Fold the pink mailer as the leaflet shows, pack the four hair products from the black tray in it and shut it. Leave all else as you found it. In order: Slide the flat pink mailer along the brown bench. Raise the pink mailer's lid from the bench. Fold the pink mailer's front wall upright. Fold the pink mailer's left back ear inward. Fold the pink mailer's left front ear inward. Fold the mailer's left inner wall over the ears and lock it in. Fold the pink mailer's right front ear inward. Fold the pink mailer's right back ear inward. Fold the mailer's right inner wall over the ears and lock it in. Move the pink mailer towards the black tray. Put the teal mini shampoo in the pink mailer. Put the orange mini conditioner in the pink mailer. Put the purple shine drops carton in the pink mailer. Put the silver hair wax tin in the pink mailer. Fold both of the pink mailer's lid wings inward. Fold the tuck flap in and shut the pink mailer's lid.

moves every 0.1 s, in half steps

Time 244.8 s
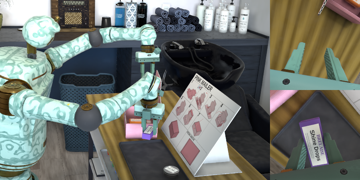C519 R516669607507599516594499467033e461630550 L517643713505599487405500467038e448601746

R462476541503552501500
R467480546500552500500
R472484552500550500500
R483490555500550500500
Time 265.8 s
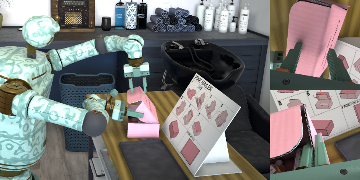C519 R510663638598518499499505400002e464643567 L505646665514599501599486502048e460606725

L516530501500500513500
L517526503500500522500
L514522502500500527500
L511512499500500518500
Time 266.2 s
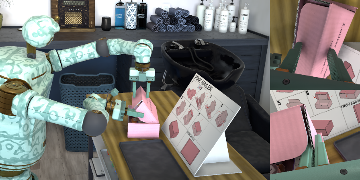C519 R511662637598519499498504400002e464643567 L508651665497600500600503502049e462608719

L506508499
L503506501
hold
L503506501501500497493
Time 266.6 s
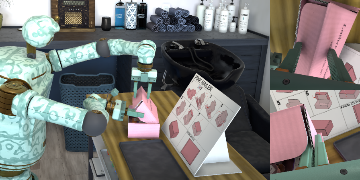C519 R511662637598519498498504400002e464643567 L509652665495600500600505502049e463608717

L503504501501500493500
R496498502 L502504499499500489500
L502506499498500492490
hold
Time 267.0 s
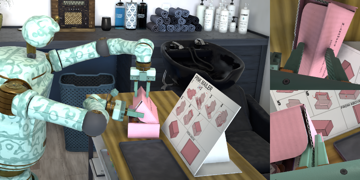C519 R511662637598518499498504400002e464643567 L509651665500600500600500501041e462608719

L504512500502500499506
hold
hold
L500506500500498500497
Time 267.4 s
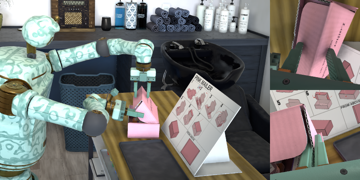C519 R511662637598519498497504400002e464643567 L509651665500600500600500501045e462608719

hold
L502506499499500498500
L502506499499500498490
hold
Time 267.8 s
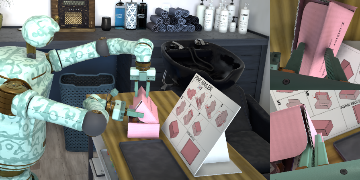C519 R510662637598518498498503400002e464643567 L509650665501600500600499501038e462608719

R500498500501500502500 L500504500500500500506
hold
hold
R498500501502500499500
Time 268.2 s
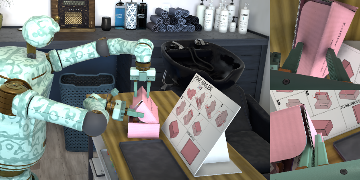C519 R511662637598519498497503400002e464643567 L509651665501600500600499501044e462608720

hold
L501504502500498500500
L502510504
L504514503501498502500
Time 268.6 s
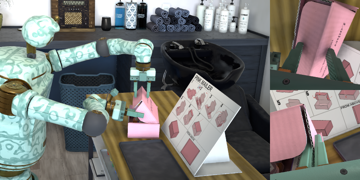C519 R511663637598518498497503400002e464643567 L509651665501600500600499502045e462608720

hold
R500498500
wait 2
R500498500501500502513
hold
